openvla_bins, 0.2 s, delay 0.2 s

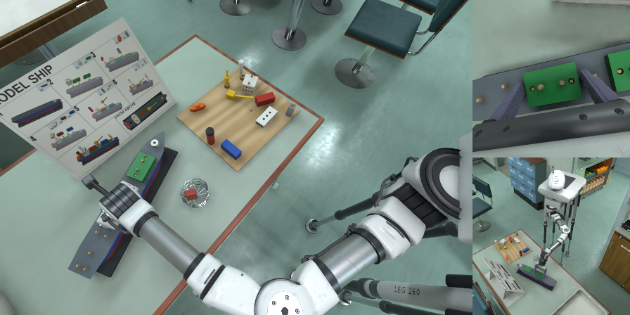R -345 139 676, -49 20 85, 36 -84 41, 95. Base. Camera 1625, 3 -42 -91

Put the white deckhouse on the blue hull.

136 120 114 129 129 131 220 128 128 128
